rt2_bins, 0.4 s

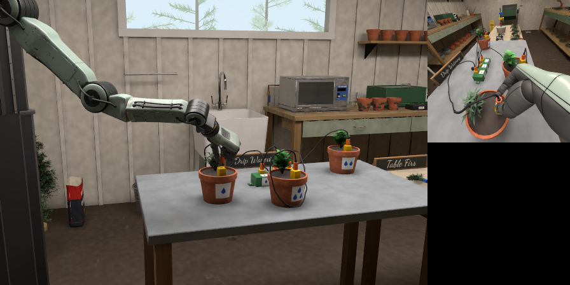R 647 414 185, -46 40 -79, 76 63 -12, 1, tips 8 41 147, 22 68 149, 8 54 75, -14 52 68. Base. Camera 1406 -779 543, -54 81 -21, 83 56 0

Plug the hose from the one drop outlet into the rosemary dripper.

0 127 128 128 121 142 128 255 128 128 128 129 128 128 128 128 128 128 128 128 128 128 128
